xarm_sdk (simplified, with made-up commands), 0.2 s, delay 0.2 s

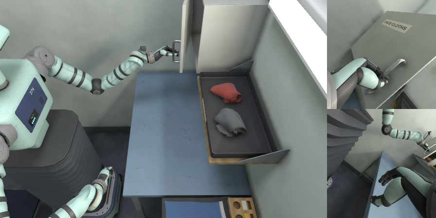R 341 -176 102, 4 20 -98, 18 96 21, 40, tips 13 13 104, 17 65 105, 4 66 105. L 664 319 421, 90 -44 8, -44 -90 0, 0, tips 13 -36 103, 20 -40 105, 3 -38 103. Base. Camera 619 -563 1072, -2 63 -77, 100 1 -2
right.set_servo_cartesian([340.5, -176.2, 102.0, 168.0, 0.2, 169.2])
right.set_gripper_position(423)
right.move_thumb(12.8, 12.8, 104.3)
right.move_index(17.5, 65.2, 105.2)
right.move_middle(3.7, 65.9, 105.2)
left.set_servo_cartesian([664.1, 319.3, 420.6, -0.6, -85.2, 154.6])
left.set_gripper_position(0)
left.move_thumb(13.1, -35.7, 103.3)
left.move_index(20.3, -39.8, 104.8)
left.move_middle(3.2, -37.5, 103.3)
base.move(0.0, 0.0, 0.0)

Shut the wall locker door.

right.set_servo_cartesian([340.4, -176.3, 101.9, 168.0, 0.3, 169.2])
right.set_gripper_position(422)
right.move_thumb(12.7, 12.9, 104.3)
right.move_index(17.6, 65.4, 104.9)
right.move_middle(3.9, 66.3, 105.1)
left.set_servo_cartesian([692.2, 311.5, 421.2, 0.3, -85.2, 157.8])
left.move_thumb(15.2, -48.8, 98.0)
left.move_index(15.6, -28.1, 99.5)
left.move_middle(3.5, -35.9, 102.4)
base.move(-0.1, 0.0, 0.0)
